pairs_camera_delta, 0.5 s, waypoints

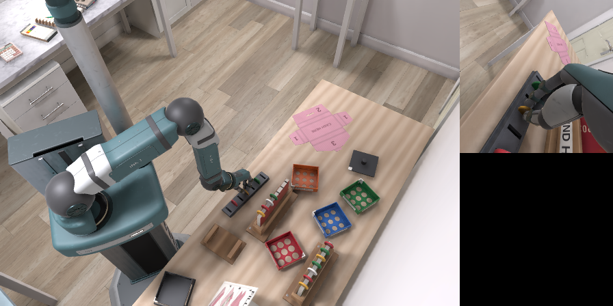R 58 142 1402, 26 64 72, 68 -65 33, 3, tips 15 37 125, 24 55 126, 7 55 126. Base. Camera 1285, -7 -55 -83

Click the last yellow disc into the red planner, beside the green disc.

position x=+0 y=-9 z=-15 rotation rx=-0.3 ry=+0.0 rz=+0.1 grip=-3 thumb thumb_x=+3 thumb_y=+21 thumb_z=-9 index index_x=-3 index_y=-10 index_z=-5 middle middle_x=-1 middle_y=-9 middle_z=-5 | base forward=+0 left=+0 turn_left=+0.0
